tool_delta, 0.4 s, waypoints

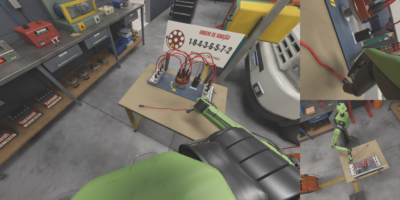R 386 655 369, 50 86 -8, 13 2 99, 9, tips 15 30 124, 15 64 126, 6 44 74, -10 40 66. Base. Head -18 56. Camera 700, 0 83 56, 100 0 0

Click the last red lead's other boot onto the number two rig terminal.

R456519519489490486499t500500500i500500500m500500500r500500500 B500500500
